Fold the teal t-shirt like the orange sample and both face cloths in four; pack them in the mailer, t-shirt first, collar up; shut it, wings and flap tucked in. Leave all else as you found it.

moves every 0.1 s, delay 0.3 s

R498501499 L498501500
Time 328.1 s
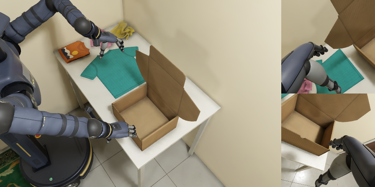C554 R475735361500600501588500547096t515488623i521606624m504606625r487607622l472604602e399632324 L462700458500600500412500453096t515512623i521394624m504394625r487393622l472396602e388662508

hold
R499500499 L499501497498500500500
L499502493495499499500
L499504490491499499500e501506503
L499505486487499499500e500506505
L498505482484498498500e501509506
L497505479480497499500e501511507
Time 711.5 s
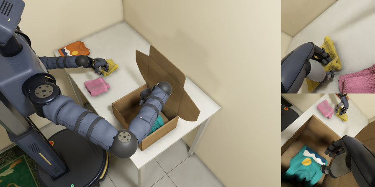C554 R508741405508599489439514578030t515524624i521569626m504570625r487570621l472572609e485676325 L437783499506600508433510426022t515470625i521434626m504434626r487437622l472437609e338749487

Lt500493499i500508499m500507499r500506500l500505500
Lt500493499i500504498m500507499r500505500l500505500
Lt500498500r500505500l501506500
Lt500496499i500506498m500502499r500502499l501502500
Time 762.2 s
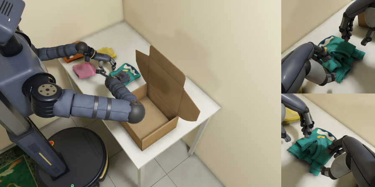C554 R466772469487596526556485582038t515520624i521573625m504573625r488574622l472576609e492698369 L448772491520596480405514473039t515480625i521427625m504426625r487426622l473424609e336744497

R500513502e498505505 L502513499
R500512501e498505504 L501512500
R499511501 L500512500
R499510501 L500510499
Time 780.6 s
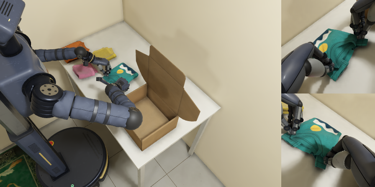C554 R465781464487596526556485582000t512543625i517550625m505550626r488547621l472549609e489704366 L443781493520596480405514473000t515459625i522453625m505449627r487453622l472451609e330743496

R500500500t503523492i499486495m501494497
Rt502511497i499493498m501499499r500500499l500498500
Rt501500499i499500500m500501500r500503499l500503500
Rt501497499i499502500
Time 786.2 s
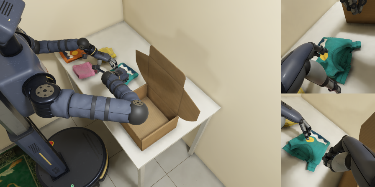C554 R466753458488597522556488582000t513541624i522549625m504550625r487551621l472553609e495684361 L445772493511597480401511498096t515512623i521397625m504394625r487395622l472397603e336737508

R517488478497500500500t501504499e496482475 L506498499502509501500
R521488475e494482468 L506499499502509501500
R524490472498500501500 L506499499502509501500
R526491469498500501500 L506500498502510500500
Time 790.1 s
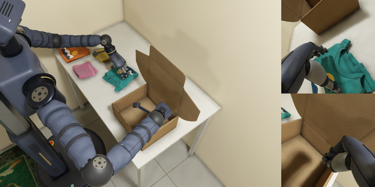C554 R519743393488597519556491582000t513541624i522549625m504550625r487551621l472553609e466674303 L462774489500600500429500570096t515512623i521397625m504394625r487395622l472397603e369730514

L503511503
L501510502
L499506500
Rt501504499 L497502498
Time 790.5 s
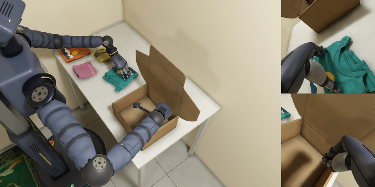C554 R519743393488597519556491582000t513541624i522549625m504550625r487551621l472553609e466674303 L464777490500600500429500571096t515512623i521397625m504394625r487395622l472397603e371730512

L497500497
L496500497
L496500497
Rt501503499 L497500497
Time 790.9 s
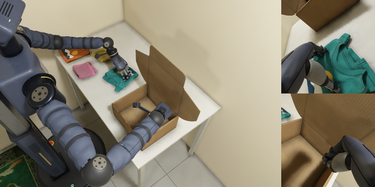C554 R519743393488597519556491582000t513541624i522549625m504550625r487551621l472553609e466674303 L464781490500600500430500571096t515512623i521397625m504394625r487395622l472397603e371731512

L497500497
L497500497
L498500498
Rt501504499 L499500499
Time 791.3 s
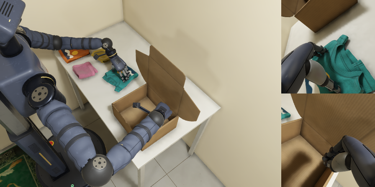C554 R519743393488597519556491582000t513541624i522549625m504550625r487551621l472553609e466674303 L463781489500600500430500571096t515512623i521397625m504394625r487395622l472397603e369732512

hold
hold
Ri501502500
Rt501503499i501502500
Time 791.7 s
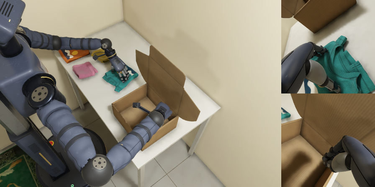C554 R519743393488597519556491582000t513541624i522549625m504550625r487551621l472553609e466674303 L462781488500600500430500571096t515512623i521397625m504394625r487395622l472397603e369732512

hold
hold
hold
Rt501504499
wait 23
Ri500502500 L500501500
L499503500
L498502499
L497501497
L497500496
L497500497
L498500499
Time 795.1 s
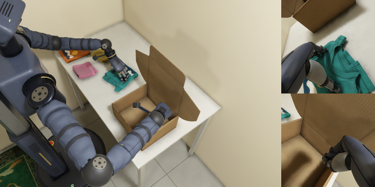C554 R519743393488597519556491582000t513541624i522548625m504551625r487551621l472553609e466674303 L461782488500600500430500571096t515512623i521397625m504394625r487395622l472397603e368732511

hold
hold
hold
hold
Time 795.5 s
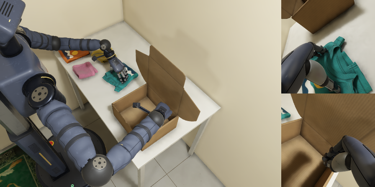C554 R519743393488597519556491582000t513541624i522548625m504551625r487551621l472553609e466674303 L460782487500600500430500571096t515512623i521397625m504394625r487395622l472397603e367733511

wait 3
L502500502
L504499503
L504500503
L503502503
Rt501503499i500503501 L501504502
L500504500
Ri500502500 L500503500
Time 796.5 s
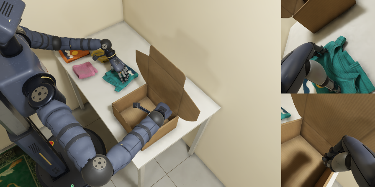C554 R519743393488597519556491582000t513541624i522548625m504551625r487551621l472553609e466674303 L462782488500600500430500571096t515512623i521397625m504394625r487395622l472397603e368732511

Rt501504499
Li500498499
Lt501499500i500497499m499501500r500499499
Rt501503499 Li500499500m499503501r500500499l500502501
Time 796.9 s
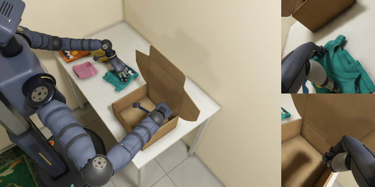C554 R519743393488597519556491582000t513541624i522550626m504551625r487551621l472553609e466674303 L462783488500600500430500571096t515512623i521397625m504394625r487395622l472397603e369732511

Lt500491501i500508500m500511500r500509500l500508504
L499502500499500499500t500484501i500512500m500513500r500512500l500510505
Lt500484501i500512500m500512500r500512500l500510504
L499501501499500499500t500493500i500503500m500502500l500502501
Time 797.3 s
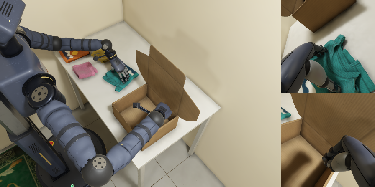C554 R519743393488597519556491582000t513541624i522549625m504551625r487551621l472553609e466674303 L462783488500600500430500571096t515511623i521396625m504395625r487395621l472399604e369732511

L500500501t500486501i500508501m500506500r500508500l500504501
Lt501474498i500514500m500510499r500508500l500504501
Lt502468496i500518499m500512499
L500500500t502475495i500515498m500511499r500507500l500506500
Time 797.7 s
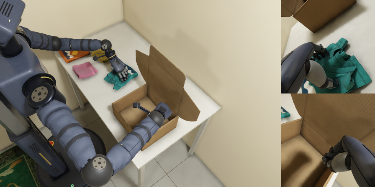C554 R519743393488597519556491582000t512541624i522549625m504551625r487551621l472553609e466674303 L462783488502600499430502571075t515497624i521408625m504406625r488408621l472408608e368733511

Lt500488498i500511499m500511500r500511500l500511500
L500499500t499499500m500509500r500513500l500513500
Lt499505502i500503500r500511500l500510500
Lt499505502m500504501r500509500l500508500
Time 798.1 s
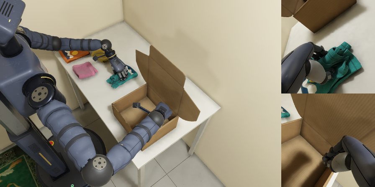C554 R519743393488597519556491582000t512541624i522549625m504551625r487551621l472553609e466674303 L462783488502600499430502571032t517468622i521425625m504418624r488416621l472414610e368733511

Lt499505502
Lt499504501i500500501r500504500
Li500501501m500501500r500503500l500502500
Lm500501500r500503500l500502500
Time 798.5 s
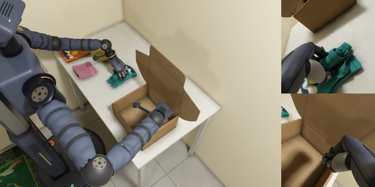C554 R519743393488597519556491582000t512541624i522549625m504551625r487551621l472553609e466674303 L462783488502600499430502571027t516470623i521430624m504428625r487430622l472429610e368733511

Lr500503500
Lt500501501m500501500l500502500
hold
Lr500502499
Lm500501500r500503499l500501500
Li500501500
Lm500501500r500502500l500501500
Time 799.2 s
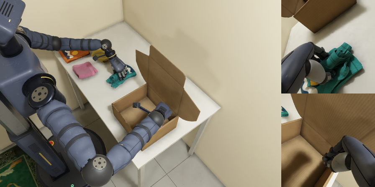C554 R519743393488597519556491582000t512541624i522549625m504551625r487551621l472553609e466674303 L462783488502600499430502571028t515474624i521431625m504430625r487435622l472433610e368733511

Lm500501500
Lt500499500r500502500l500501500
hold
hold
Lm500501500
Li500501500l500501500
hold
hold
Lr500502500
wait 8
L500501500t500497499i500502499m500501500
L500502500t501487497i500507499m500504500
Lt502477493i500512497m500506499
Lt503471488i500515495m500508497
Lt502475489i500515495m500508497r500503499l501503500
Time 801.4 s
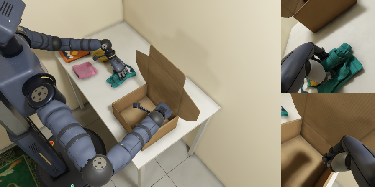C554 R519743393488597519556491582000t512541624i522549625m504551625r487551621l472553609e466674303 L462783488502600499430502571025t515473624i520433625m504432625r487437622l472436610e368733511

hold
Lt502479491
Ri501503501 Lt502478490i499515495m500507498r501504500l500502500
Lt502477490
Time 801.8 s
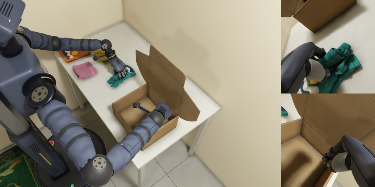C554 R519743393488597519556491582000t512541624i522549625m504551625r487551621l472553609e466674303 L462783488502600499430502571010t516462622i521437624m504437624r487437622l472436610e368733511

Li499515495
Ri500501500
Rt501503499 Lt503476490i500516495m501507498r500503499l500501500
hold
L499500500t503476489m500508497r500504499l500502500
Rt501504499 L499496500t502475489i499517494
L499493500m500508497
L500489500
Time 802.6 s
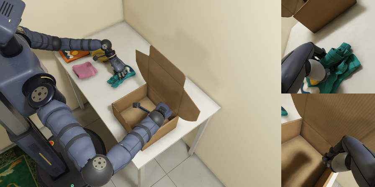C554 R519743393488597519556491582000t513541624i522549625m504551625r487551621l472553609e466674303 L462783488502600499430502571009t516462623i522438625m504438625r487439622l473440610e368733511

L500487499t502474488i498517494m501508497r500504499
Rt501503499 L500485499l500501499
L499485499
L498485498
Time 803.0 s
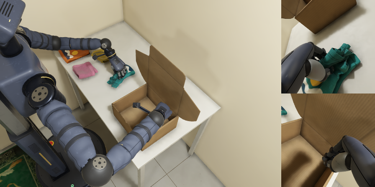C554 R519743393488597519556491582000t513541624i522549625m504551625r487551621l472553609e466674303 L462781488501600499430502571009t516462623i522438625m504439625r487441622l472441610e368732512

L498486498m500508497
L498486498
L498487498
L498490498i500518494
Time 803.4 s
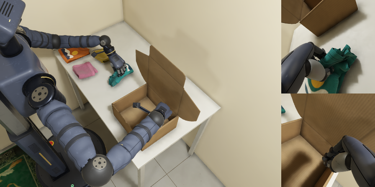C554 R519743393488597519556491582000t513541624i522549625m504551625r487551621l472553609e466674303 L461774487502600499430502571009t516462623i520438625m504439625r487442622l473442609e368731513

L498493498
L499496499l500501500
Lt502473488m500508497r501503500
hold
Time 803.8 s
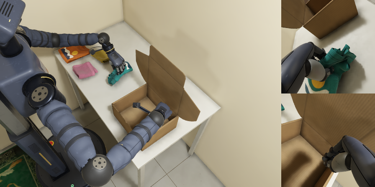C554 R519743393488597519556491582000t513541624i522549625m504551625r487551621l472553609e466674303 L461768486502600499430502571009t516463623i521438625m504440625r487442622l472442609e367729515

Lr500504499
Lt502472487i498518493m501509496
Ll500501500
hold
